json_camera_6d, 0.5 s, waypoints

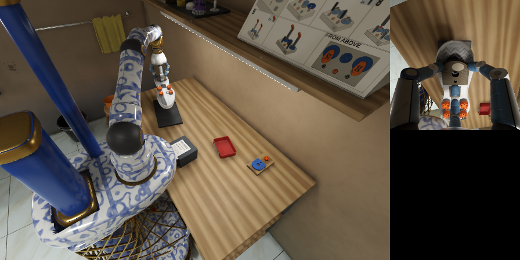R -208 -328 1144, 0 69 72, 97 17 -16, 55, tips 0 -34 147, 30 18 146, -32 19 146. Base. Camera 807, 1 -70 -72
{"arm": {"position": [-0.208, -0.328, 1.144], "rotation": [0.235, -0.702, 0.672, 0.972, 0.173, -0.159], "gripper": 0.055, "thumb": [0.000, -0.034, 0.147], "index": [0.030, 0.018, 0.146], "middle": [-0.032, 0.019, 0.146]}, "base": [0.000, 0.000, 0.000]}

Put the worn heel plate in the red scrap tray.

{"arm": {"position": [-0.189, -0.311, 1.053], "rotation": [0.044, -0.720, 0.692, 0.999, 0.033, -0.029], "gripper": 0.041, "thumb": [0.000, -0.029, 0.145], "index": [0.023, 0.014, 0.144], "middle": [-0.026, 0.015, 0.145]}, "base": [0.000, 0.000, 0.000]}
